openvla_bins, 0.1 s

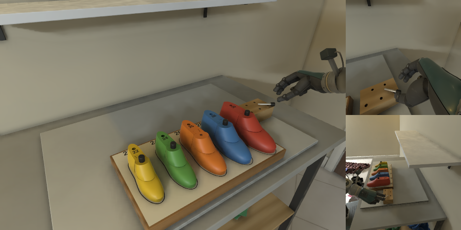R 355 -70 698, -60 50 62, 21 -65 73, 30, tips 15 22 125, 24 68 126, 6 68 126, -9 40 66, -21 39 59. Base. Camera 1226, -1 -84 -54

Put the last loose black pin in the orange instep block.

131 130 128 135 118 136 18 128 129 128 128 129 128 128 129 128 128 128 128 128 128 128 128 128 128
